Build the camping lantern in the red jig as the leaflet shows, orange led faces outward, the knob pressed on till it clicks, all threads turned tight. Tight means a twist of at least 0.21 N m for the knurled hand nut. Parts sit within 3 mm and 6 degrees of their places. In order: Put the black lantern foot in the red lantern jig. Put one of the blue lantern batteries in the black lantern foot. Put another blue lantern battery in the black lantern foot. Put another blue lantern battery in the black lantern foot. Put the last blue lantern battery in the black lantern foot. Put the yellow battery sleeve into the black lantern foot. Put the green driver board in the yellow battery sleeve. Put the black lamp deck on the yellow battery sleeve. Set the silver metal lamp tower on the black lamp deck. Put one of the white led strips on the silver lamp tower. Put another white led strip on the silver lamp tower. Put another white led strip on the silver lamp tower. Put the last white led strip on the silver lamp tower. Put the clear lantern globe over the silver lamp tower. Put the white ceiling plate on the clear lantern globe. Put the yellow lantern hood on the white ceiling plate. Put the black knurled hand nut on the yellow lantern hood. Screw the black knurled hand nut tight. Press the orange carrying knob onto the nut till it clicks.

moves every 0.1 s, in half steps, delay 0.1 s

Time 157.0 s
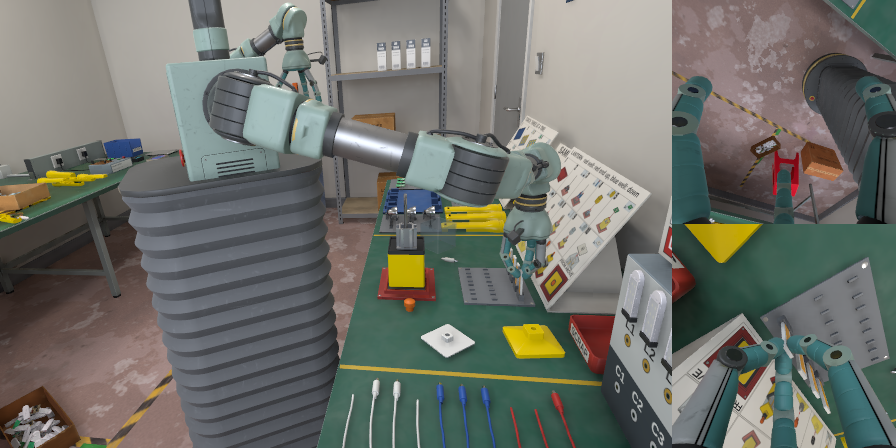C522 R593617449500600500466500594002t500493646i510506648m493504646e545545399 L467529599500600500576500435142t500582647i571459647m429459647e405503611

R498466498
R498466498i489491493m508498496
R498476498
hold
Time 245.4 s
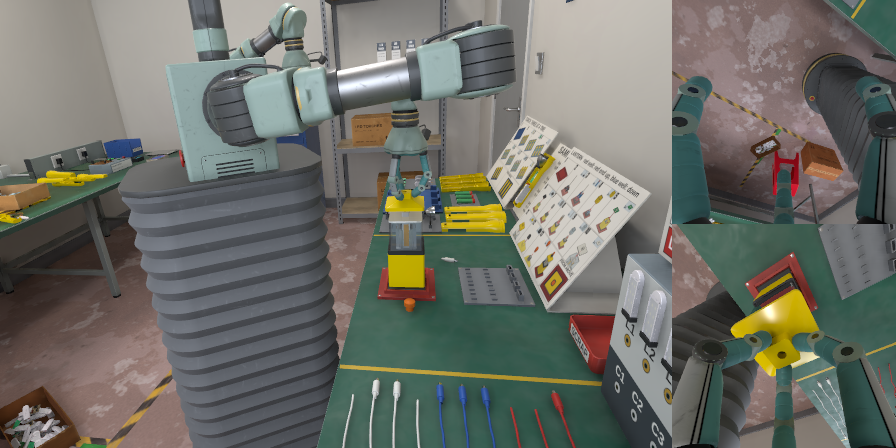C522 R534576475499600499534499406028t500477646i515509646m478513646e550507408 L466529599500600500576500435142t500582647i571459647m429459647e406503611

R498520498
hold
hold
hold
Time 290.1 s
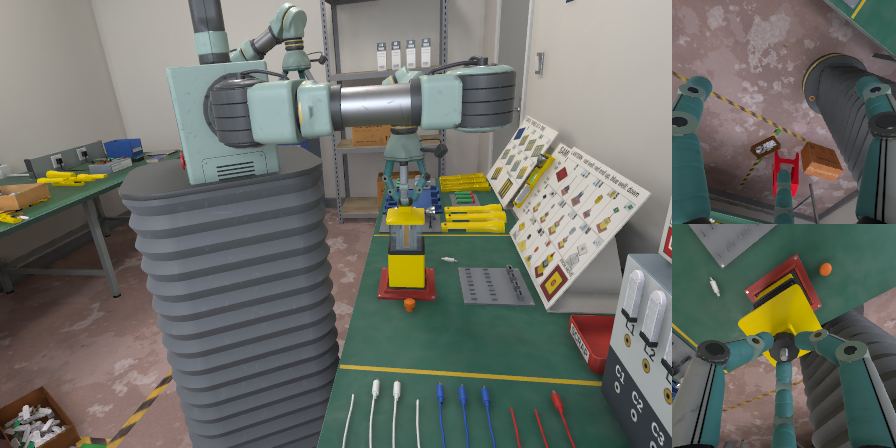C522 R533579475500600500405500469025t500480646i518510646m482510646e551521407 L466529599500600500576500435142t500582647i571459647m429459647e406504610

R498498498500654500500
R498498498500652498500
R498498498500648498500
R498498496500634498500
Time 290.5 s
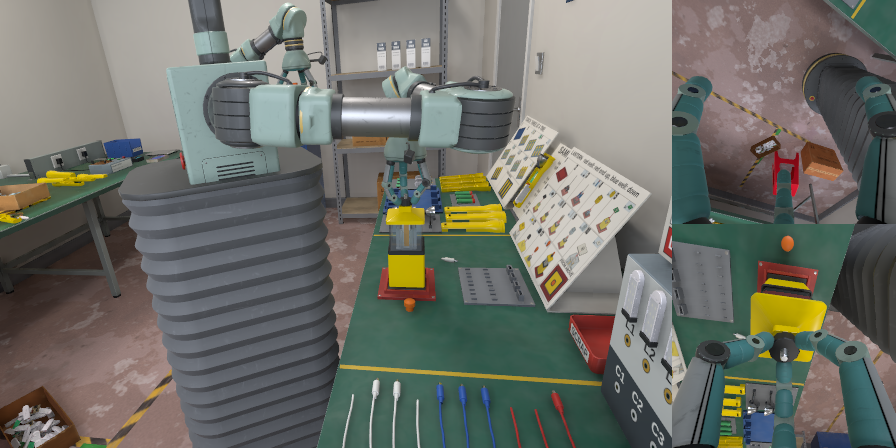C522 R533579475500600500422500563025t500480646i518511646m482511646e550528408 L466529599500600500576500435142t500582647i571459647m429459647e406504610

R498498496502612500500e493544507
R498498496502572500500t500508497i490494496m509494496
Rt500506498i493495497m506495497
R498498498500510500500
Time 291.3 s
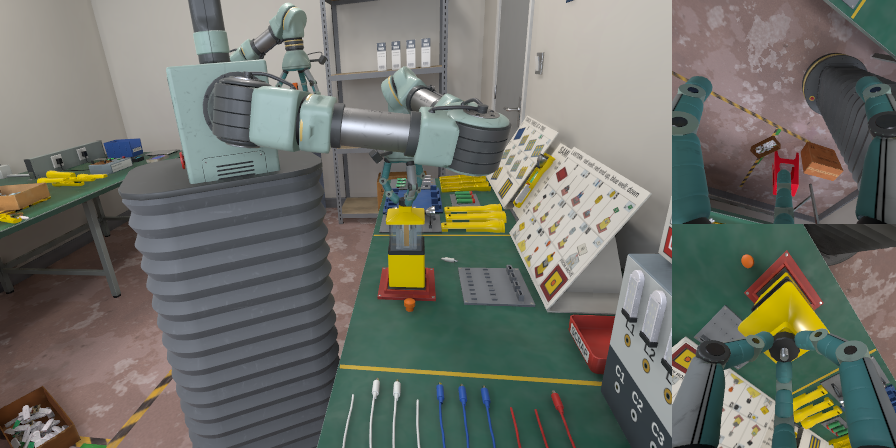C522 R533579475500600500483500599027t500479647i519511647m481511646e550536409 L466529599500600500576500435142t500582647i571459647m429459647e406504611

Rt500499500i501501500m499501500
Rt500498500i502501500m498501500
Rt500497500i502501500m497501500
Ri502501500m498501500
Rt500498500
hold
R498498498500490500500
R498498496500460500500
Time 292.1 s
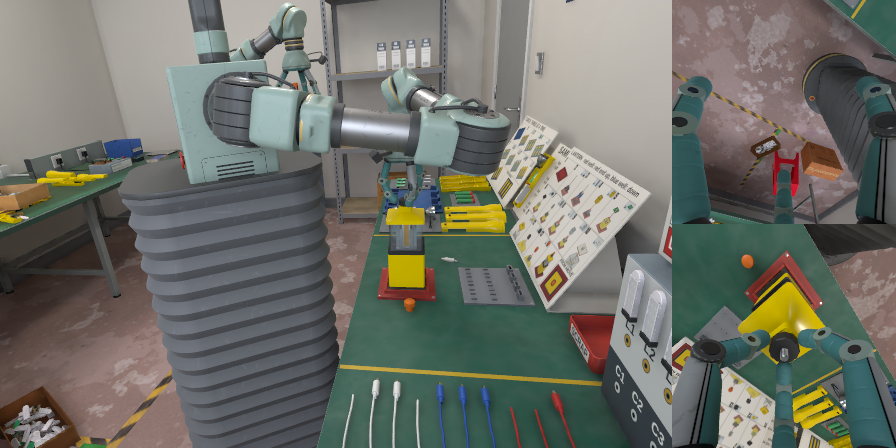C522 R533579475500600500483500599033t500475647i522512647m479512646e550536409 L466529599500600500576500435142t500582647i571459647m429459647e406504611

R500496496500422500500
R500496496500386500500
R498496498500364500500
R498498498500354500500
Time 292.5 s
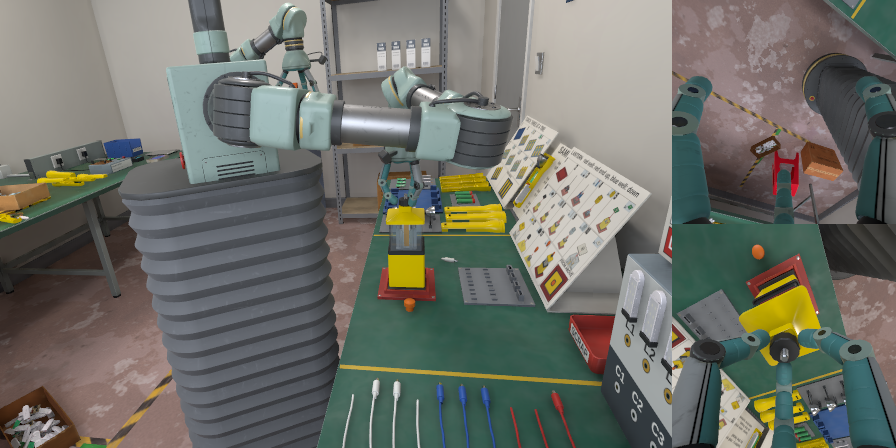C522 R533579475500600500450500587034t500475647i522512647m479513646e550532408 L466529599500600500576500435142t500582647i571459647m429459647e406504611

R498498498500350500500
R498498498500348500500
R498498498500348500500
R498498498500348500500
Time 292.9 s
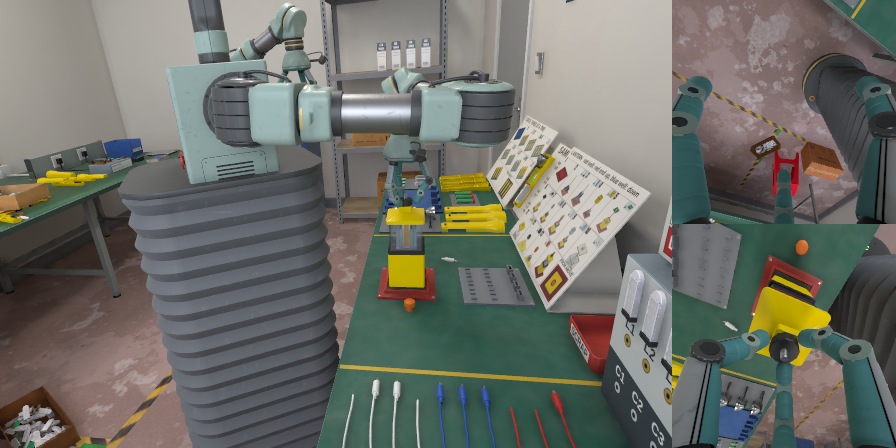C522 R533579475500600500402501520034t500475647i522512647m479513646e551524407 L466529599500600500576500435142t500582647i571459647m429459647e406504611

R500498496500348500500
R498496496500346500500
R498496496500346500500
R498496498500348500500
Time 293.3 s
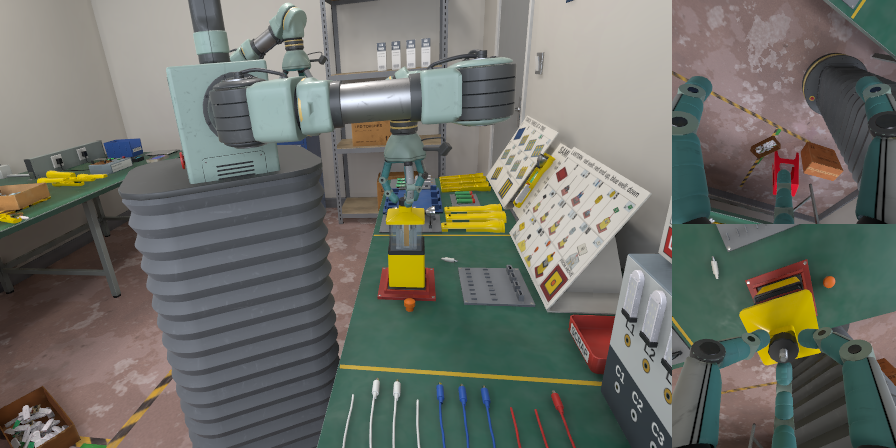C522 R533579475501600500422500437034t500475647i522512647m479513646e551516407 L466529599500600500576500435142t500582647i571459647m429459647e406504611

R498498498500348500500
R498498498500348500500
R498498498500348500500
R498498496500348500500
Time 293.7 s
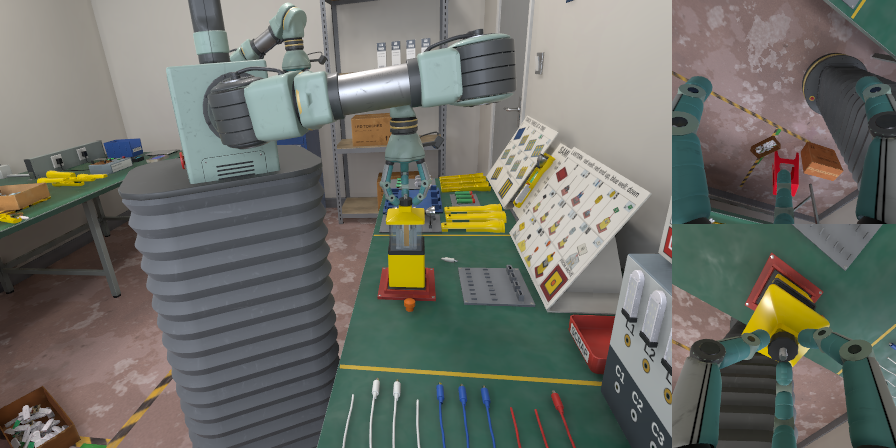C522 R533579475501600500488500401034t500475647i522512647m479513646e550509408 L466529599500600500576500435142t500582647i571459647m429459647e406504611

R500498496500348500500
R500498496500346500500
R498498498500346500500
R498496498500348500500
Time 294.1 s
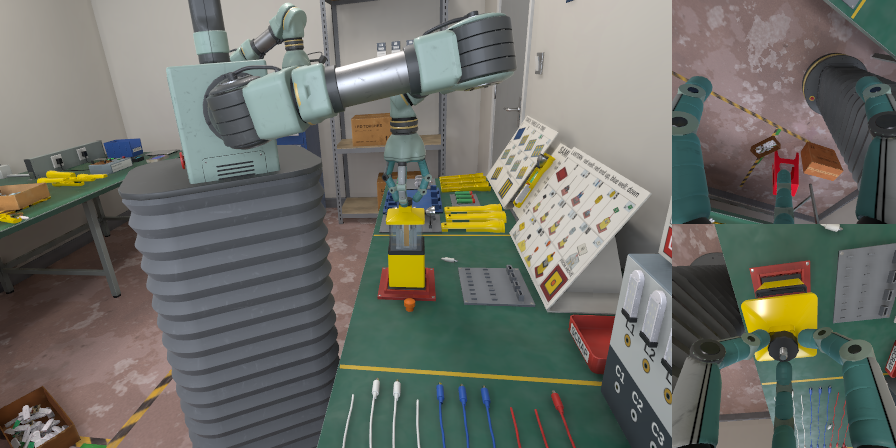C522 R533579475500600500576500435034t500475647i522512647m479513646e550503408 L466529599500600500576500435142t500582647i571459647m429459647e406504611

R498498498500348500500
R498498498500348500500
R498498498500352500500
R498498498498364500500
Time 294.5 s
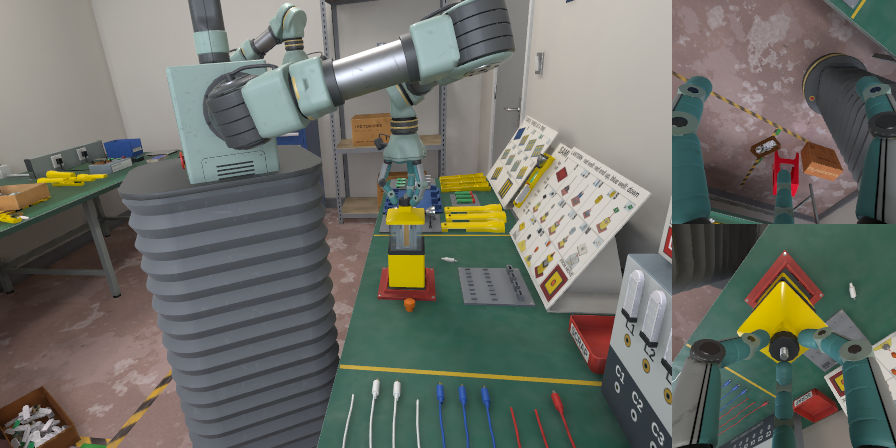C522 R533579475500600500599500517034t500475647i522512647m479513646e549498409 L466529599500600500576500435142t500582647i571459647m429459647e406504611

R498496496498388500500
R498498498500430500500
R498498498500466500500
hold
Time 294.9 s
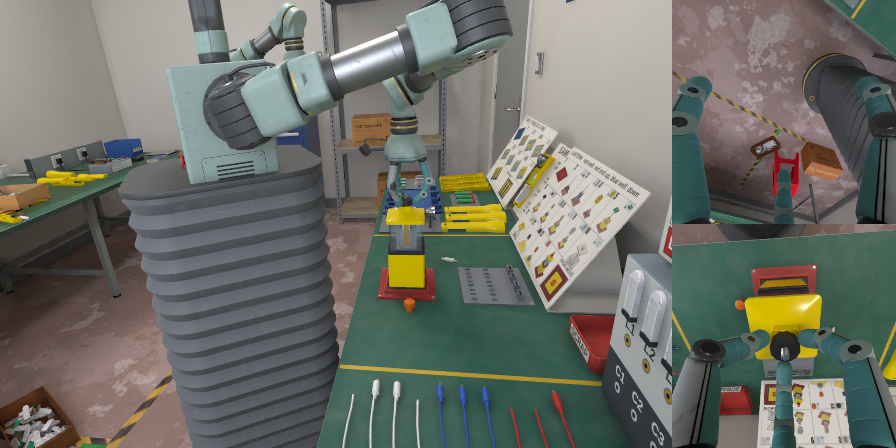C522 R533579475500600500566500575034t500475647i522512647m479513646e548494411 L466529599500600500576500435142t500582647i571459647m429459647e406504611

hold
hold
Rt500505500i495497500m504498500
hold
Rt500506500i495497500m504498500
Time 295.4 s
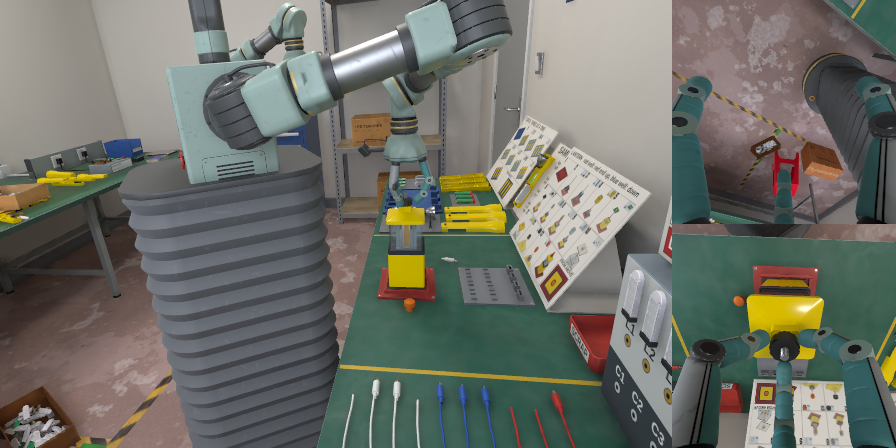C522 R533579475500600500562500578032t500476647i521512647m479512646e548494411 L466529599500600500576500435142t500582647i571459647m429459647e406504611

Rt500502499i497499499m501499500
Rt500507497i490495495m508495496
Rt500513494i483490491m515491492
R500498496500510500500t500516492i479488488m519489489
R500496496500538500500t500513494i483490491m515492492
R500496496502572500500t500511495i485491492m512493494
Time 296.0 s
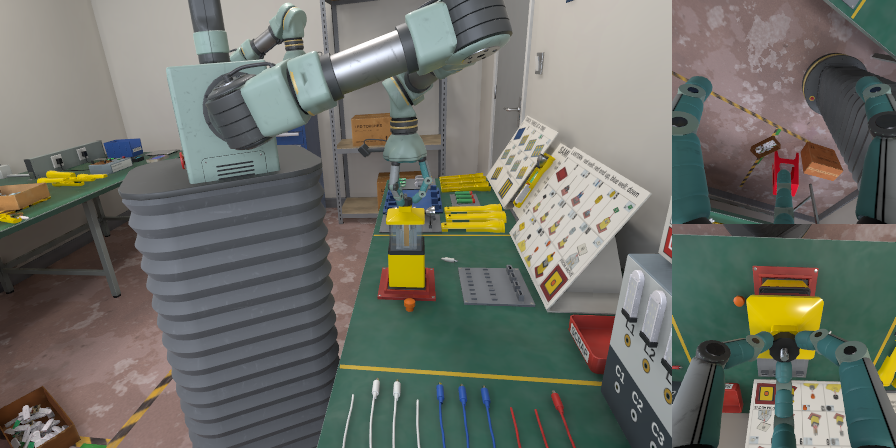C522 R533579475500600500563500578026t500480646i518511647m482510646e548494411 L466529599500600500576500435142t500582647i571459647m429459647e406504611

R498496498502606498500t500510496
R498496498500628498500
R498496498500638500500i484493492
R498496498500642500500t500511495
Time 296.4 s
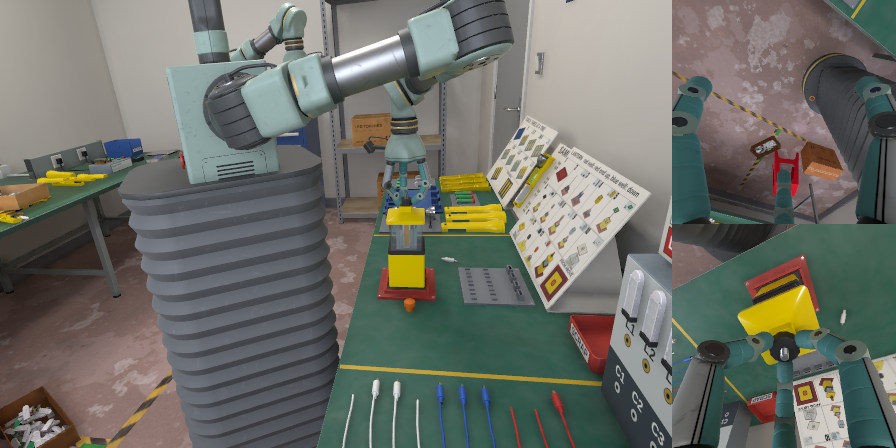C522 R533579475500600500593500537026t500480646i519510647m483511646e549497410 L466529599500600500576500435142t500582647i571459647m429459647e406504611

R498498498502642500500t500513494i482492491m513490493
R498496496500644498500t500514494i480490490m515489492
R498496496500644498500t500515493i479489489m517489491
R498496496500644498500
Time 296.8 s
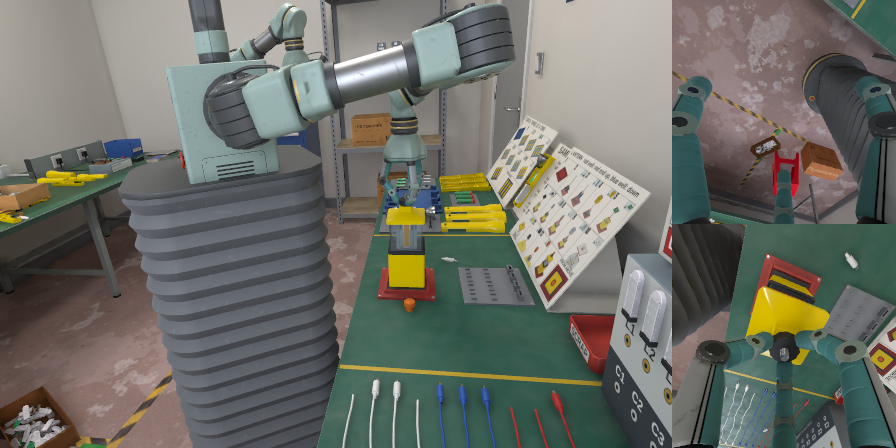C522 R533579475500600500591500458025t500480646i519510647m483511646e549502409 L466529599500600500576500435142t500582647i571459647m429459647e406504611

R498496498500644500500
R498496498502642500500i479490489
R498496498502644500500
R498496496500642498500
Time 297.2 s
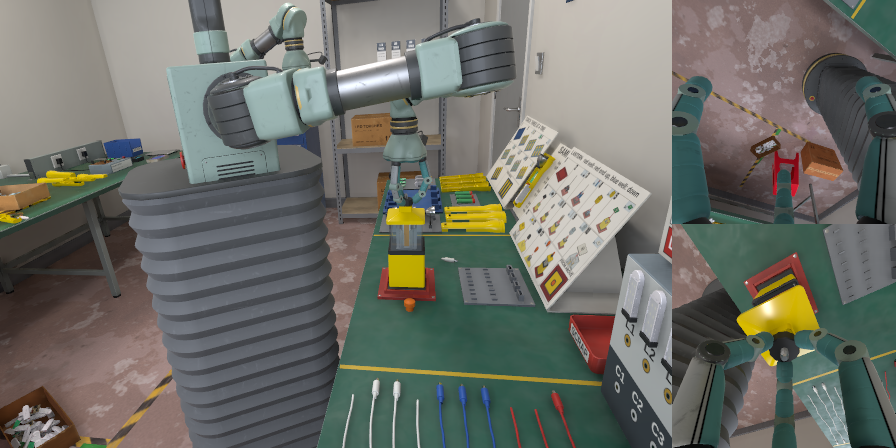C522 R533579475500600500530500405025t500480646i519510647m483511646e550507408 L466529599500600500576500435142t500582647i571459647m429459647e406504611

R498496496500644498500
R498496496500642500500
R498496498500644500500
R498496498500640500500i480491489m515489491
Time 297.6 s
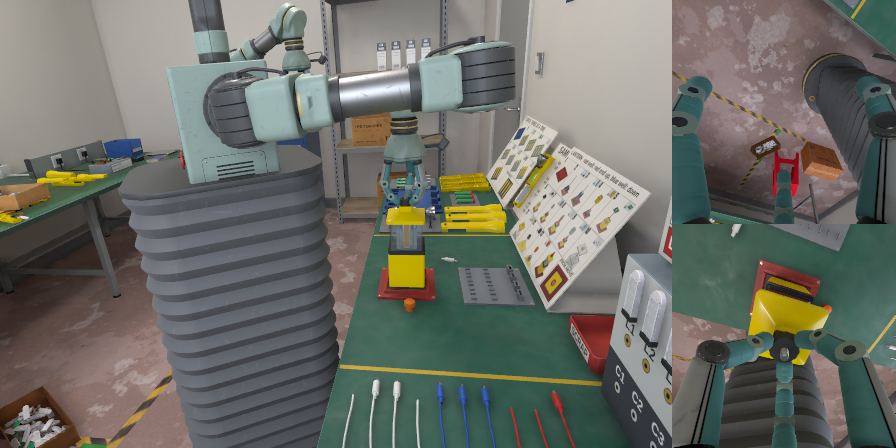C522 R533579475501600500451500413025t500480646i519510647m483511646e551513407 L466529599500600500576500435142t500582647i571459647m429459647e406504611

R498496498500628500500t500511495i485494492m510491494
R498496498500608500500i485494493
R498496496500584500500
R498496496500566500500m511491494
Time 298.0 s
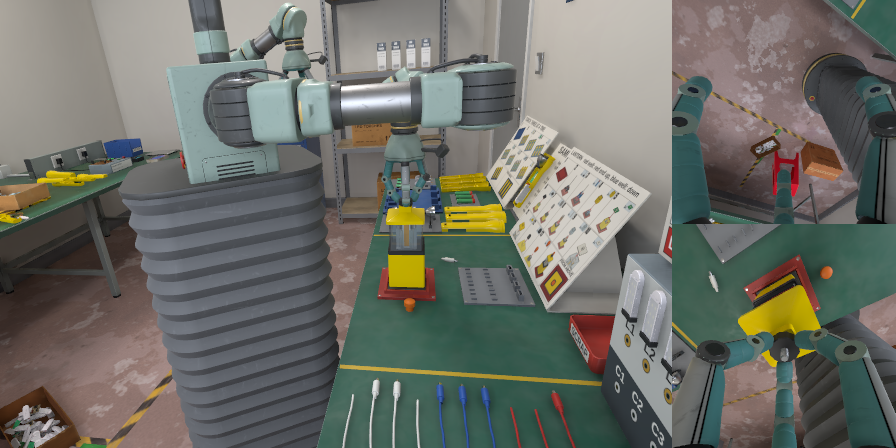C522 R533579475500600500405500469025t500480646i519510647m482511646e551519407 L466529599500600500576500435142t500582647i571459647m429459647e406504611

R498496496500554498500i484493492
R498496498500550498500t500512494i482492491m513489492
R498496498500548500500t500514494i480491490m515488491
R498496498500548500500t500515493i479490489m516487490
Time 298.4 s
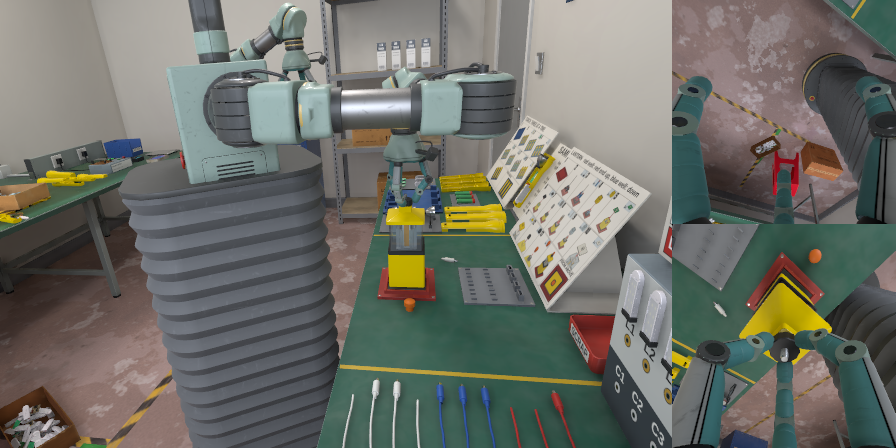C522 R533579475500600500400500504025t500480646i519510647m482511646e551522407 L466529599500600500576500435142t500582647i571459647m429459647e406504611

R498496498500548500500i479491489
R498496498500548500500
R498496496500548500500m515487491
R498496496500548500500
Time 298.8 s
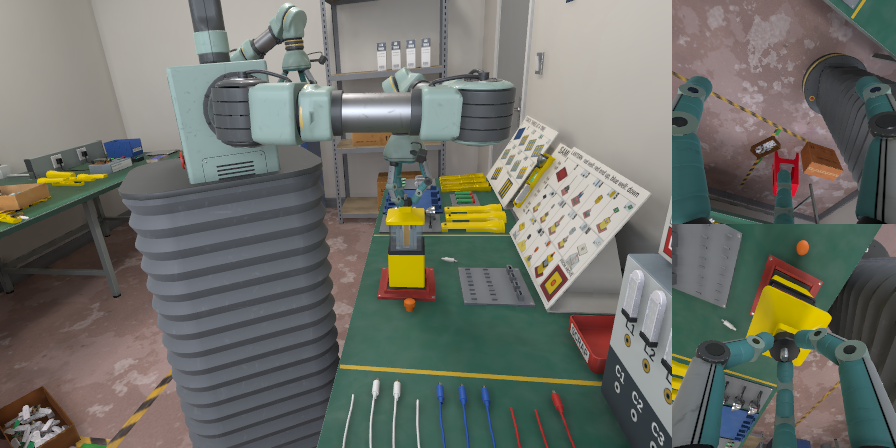C522 R533579475500600500405500532025t500480646i519509647m483511646e551525407 L466529599500600500576500435142t500582647i571459647m429459647e406504611

R498496496500550500500
R498496498500546500500i477493488m514486491
R498496498500538500500
R498496498500526498500
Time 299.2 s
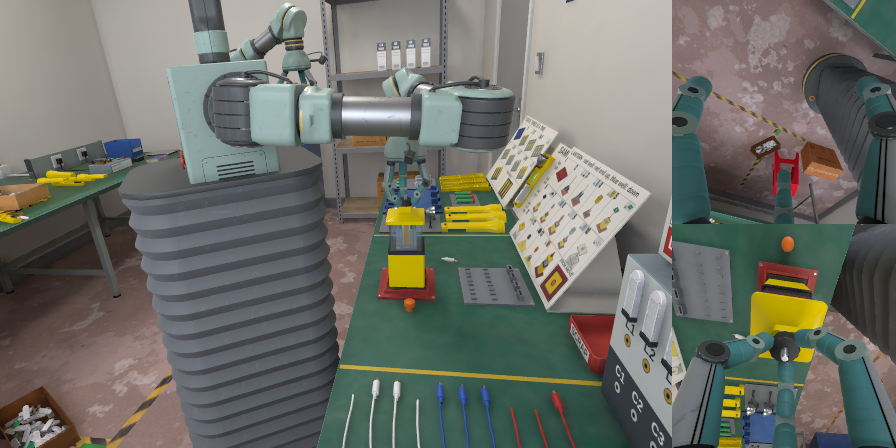C522 R533579475500600500417500556025t500480646i520508647m484512645e550527407 L466529599500600500576500435142t500582647i571459647m429459647e406504611

R498496496500520498500
R498496496500518500500i476494488m513484491
R498496496500518500500
R498496496500518500500
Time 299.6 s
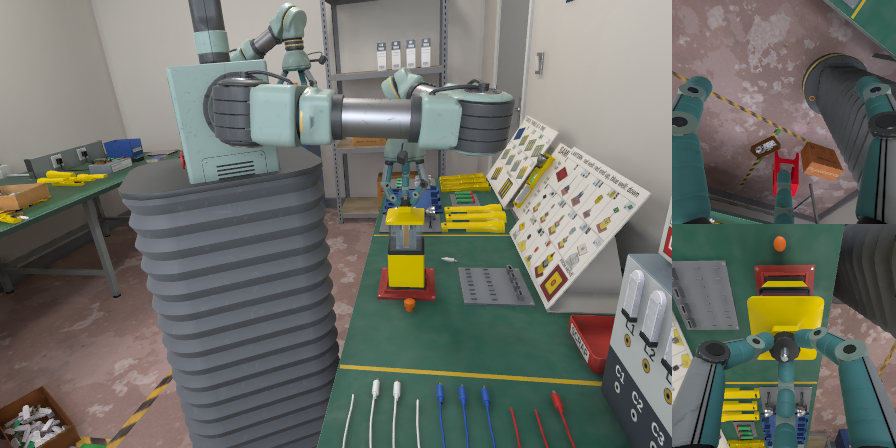C522 R533579475500600499426501567025t500480646i519508647m484512646e550528408 L466529599500600500576500435142t500582647i571459647m429459647e406504611

R498496498500518500500
R498496498500518500500
R498496498500518500500i476496488m512483491
R498496496502518500500
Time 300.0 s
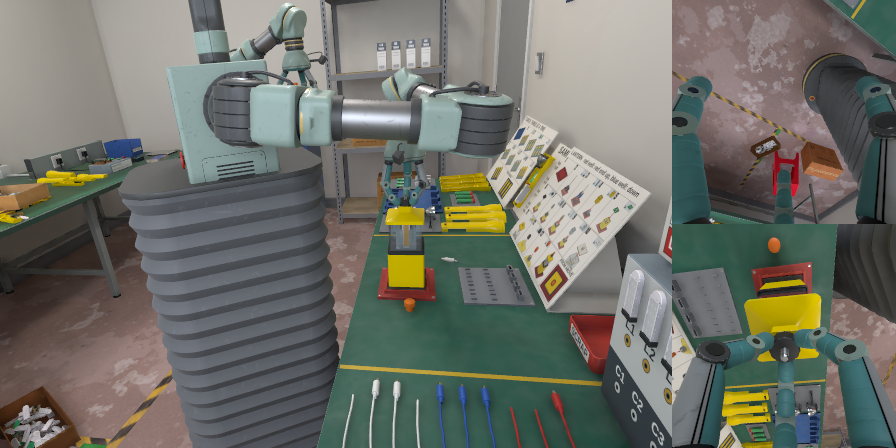C522 R533579475500600499432501574025t500480646i519508647m484512646e550529408 L466529599500600500576500435142t500582647i571459647m429459647e406504611

R498496496502516500500
R498496496500516500500
R498496498500518500500i475497489m512482491
R498496498500518500500
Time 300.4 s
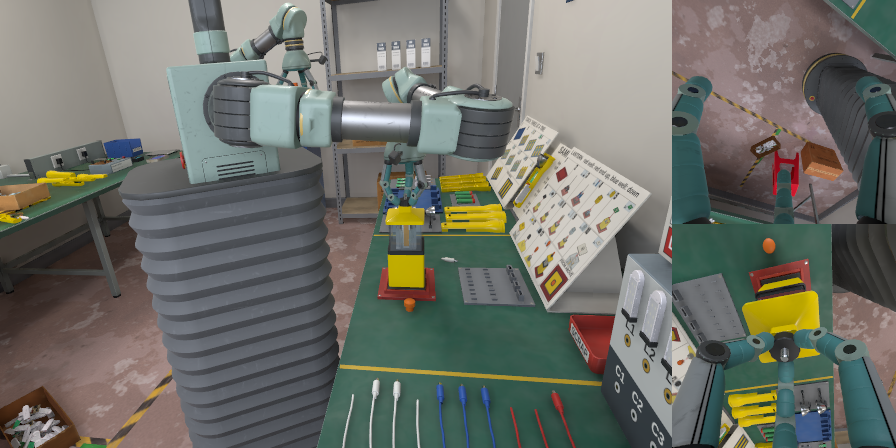C522 R533579475500600500439500579024t500480646i519508646m484512646e550530407 L466529599500600500576500435142t500582647i571459647m429459647e406504611

R498498496500496500500
R498498496t501514493m512481490
hold
hold
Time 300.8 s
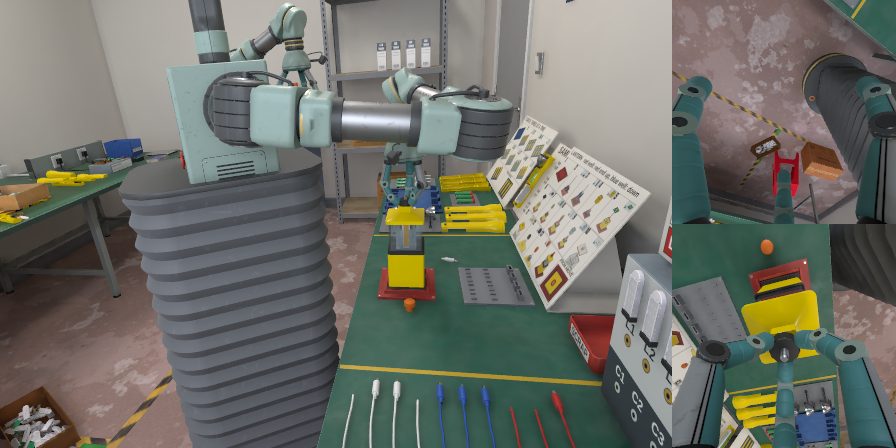C522 R533579475500600500441500581024t500480646i519509647m483512646e550530408 L466529599500600500576500435142t500582647i571459647m429459647e406504611

hold
R498498496500510500500
R498498496500516500500
R498498496500522500500
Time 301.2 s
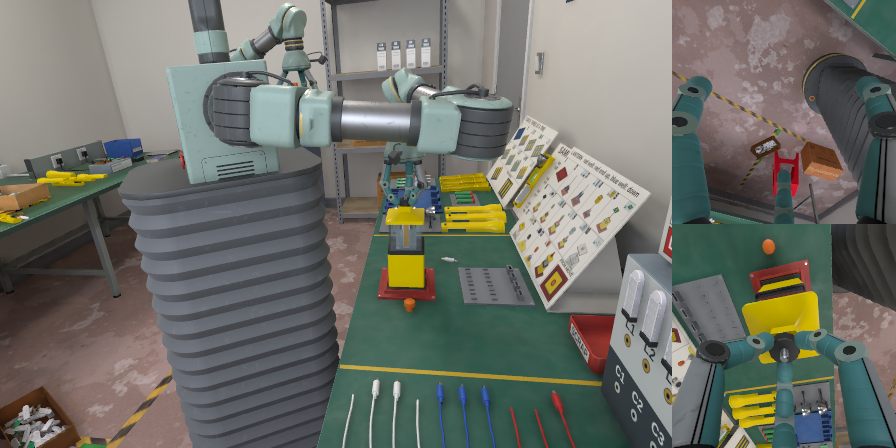C522 R533579475500600500439500579024t500480646i518510646m483511646e550530408 L466529599500600500576500435142t500582647i571459647m429459647e406504611

R498496498500522500500
R498496498500518500500
hold
hold
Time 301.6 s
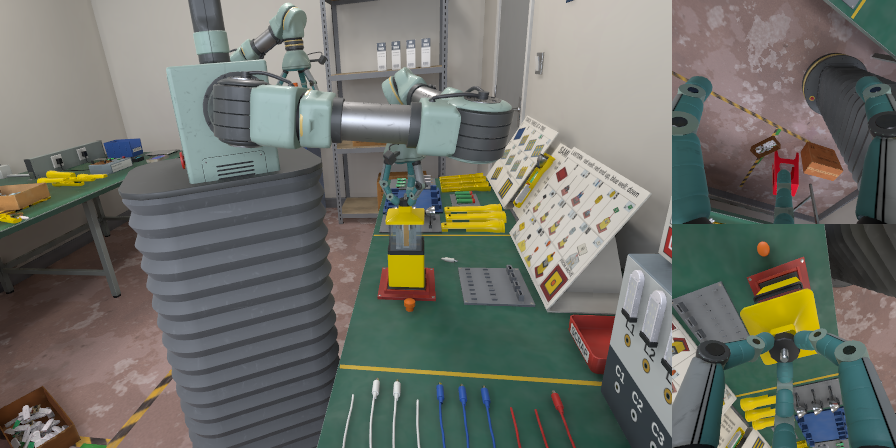C522 R533579475500600500448500586024t500481646i518509646m483511646e550531408 L466529599500600500576500435142t500582647i571459647m429459647e406504611

Rt501514494i476497489m513481490
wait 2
Rt500507497i488497495m508492496
Rt500500499i500499500m501500500
Rt500499500i501501500m499501500
R498498496t500497500i502502500m497500500
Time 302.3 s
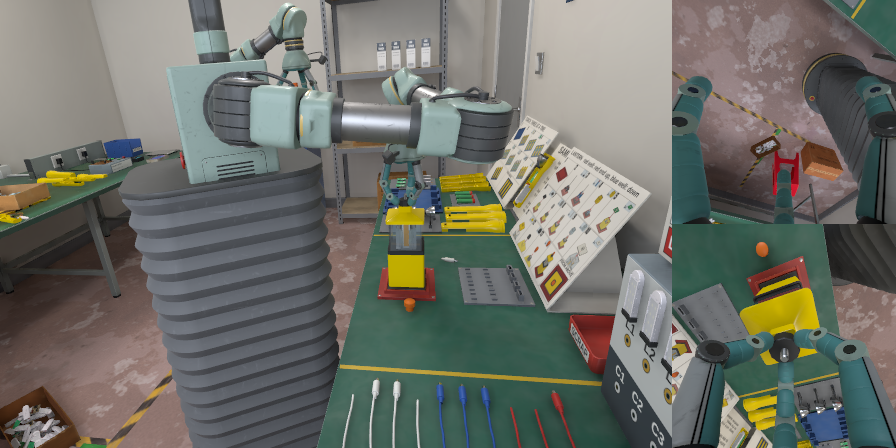C522 R533579475500600500450500586027t500479646i520509647m482513646e550531408 L466529599500600500576500435142t500582647i571459647m429459647e406504611

Rt500497500i502503500m496500500
Rt500497500
hold
Rt500498500i502501500
Ri501501500m499500500
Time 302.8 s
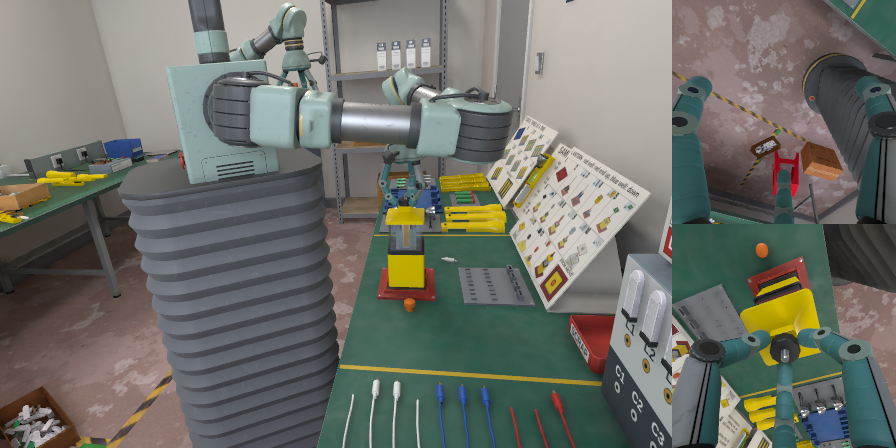C522 R533579475500600499450500587033t500476646i522511647m479513647e550531408 L466529599500600500576500435142t500582647i571459647m429459647e406504611

hold
Rt500499500
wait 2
R498476498
R499452494500502500500i498500499m500499500
R498424482502516498500t500503499i493497498m505497498
R494418463500532500500t500502500i499500500m501499500
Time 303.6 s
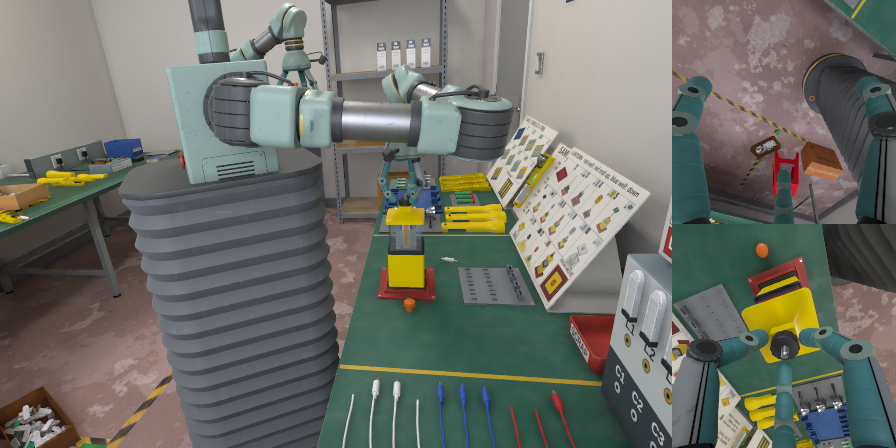C522 R533576475500600500450500587036t500474646i523512647m478513647e550529408 L466529599500600500576500435142t500582647i571459647m429459647e406504611

R491456433500550500500t500504499i494496498m506496498
R488510408500562500500t500500501i502501501m499501501
R487570398500562500500
R488604406500556500500
